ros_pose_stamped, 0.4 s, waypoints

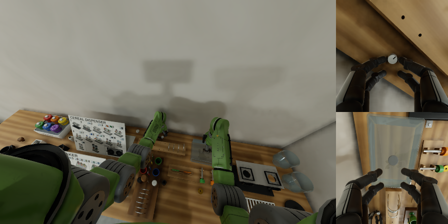R 463 -200 142, 0 0 -100, -100 -4 0, 41, tips 18 -28 147, 18 28 147, -18 28 147, -18 -28 147. L 560 142 15, 1 0 -100, -62 79 0, 24, tips 18 20 146, 18 -20 147, -18 -20 147, -18 21 146. Base. Camera 109 12 882, 63 10 -77, 16 -99 0
right_pose: {position: {x: 0.4625, y: -0.2000, z: 0.1420}, orientation: {x: 0.722, y: -0.691, z: -0.001, w: 0.001}}
right_gripper: {position: 0.0405}
right_thumb: {thumb_x: 0.0184, thumb_y: -0.0283, thumb_z: 0.1468}
right_index: {index_x: 0.0184, index_y: 0.0282, index_z: 0.1466}
right_middle: {middle_x: -0.0184, middle_y: 0.0277, middle_z: 0.1465}
right_ring: {ring_x: -0.0184, ring_y: -0.0277, ring_z: 0.1466}
left_pose: {position: {x: 0.5600, y: 0.1424, z: 0.0149}, orientation: {x: -0.326, y: 0.945, z: 0.001, w: 0.004}}
left_gripper: {position: 0.0245}
left_thumb: {thumb_x: 0.0184, thumb_y: 0.0204, thumb_z: 0.1464}
left_index: {index_x: 0.0184, index_y: -0.0201, index_z: 0.1465}
left_middle: {middle_x: -0.0184, middle_y: -0.0203, middle_z: 0.1468}
left_ring: {ring_x: -0.0184, ring_y: 0.0210, ring_z: 0.1463}
base: {forward: 0.0000, left: 0.0000, turn_left: 0.000}

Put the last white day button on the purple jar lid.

right_pose: {position: {x: 0.4645, y: -0.2118, z: 0.1240}, orientation: {x: 0.693, y: -0.721, z: 0.000, w: -0.001}}
right_gripper: {position: 0.0412}
right_thumb: {thumb_x: 0.0183, thumb_y: -0.0283, thumb_z: 0.1471}
right_middle: {middle_x: -0.0184, middle_y: 0.0278, middle_z: 0.1465}
left_pose: {position: {x: 0.5581, y: 0.1421, z: 0.0149}, orientation: {x: -0.326, y: 0.945, z: -0.001, w: -0.003}}
left_gripper: {position: 0.0043}
left_thumb: {thumb_x: 0.0184, thumb_y: 0.0190, thumb_z: 0.1466}
left_index: {index_x: 0.0184, index_y: -0.0180, index_z: 0.1457}
left_middle: {middle_x: -0.0184, middle_y: -0.0143, middle_z: 0.1468}
left_ring: {ring_x: -0.0184, ring_y: 0.0155, ring_z: 0.1463}
base: {forward: 0.0007, left: 0.0003, turn_left: 0.000}
